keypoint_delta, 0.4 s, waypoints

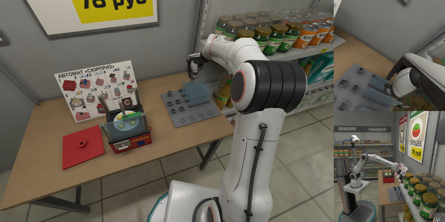R 154 546 735, -1 100 0, -24 0 97, 4, tips 21 48 176, 22 85 178, 9 62 105, -14 57 94, -30 56 84. Base. Camera 722, 0 77 64, 100 0 0

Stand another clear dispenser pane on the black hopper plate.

R528543534502500508505500499t499500500i500499500m500500500r500499499l501500500 B500500500
